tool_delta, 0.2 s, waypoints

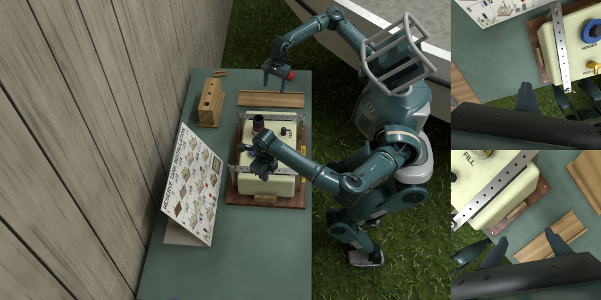R 114 1391 1470, -14 97 -19, -83 -1 56, 76. L 43 1302 915, 1 100 0, 61 0 79, 0. Base. Camera 1593, -6 78 63, 100 8 0

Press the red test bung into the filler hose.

R450512509500495501500 L500500500500500500501 B500500500
